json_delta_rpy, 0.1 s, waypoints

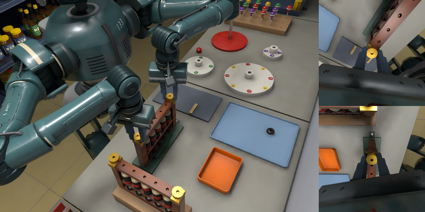R 369 -138 166, 0 1 -100, -91 -41 0, 24. L 335 45 167, 0 0 -100, -84 -54 0, 24. Base. Camera 743 -386 744, -51 47 -72, 74 67 -8

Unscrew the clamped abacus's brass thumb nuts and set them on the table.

{"right": {"position": {"x": -0.4, "y": 0.1, "z": -0.1}, "rotation": {"roll": -0.1, "pitch": -0.6, "yaw": 25.7}, "grip": 0.11}, "left": {"position": {"x": 1.7, "y": -1.2, "z": 0.1}, "rotation": {"roll": 0.0, "pitch": 0.0, "yaw": 25.7}, "grip": 0.11}, "base": {"forward": -0.3, "left": 0.1, "turn_left": 0.0}}
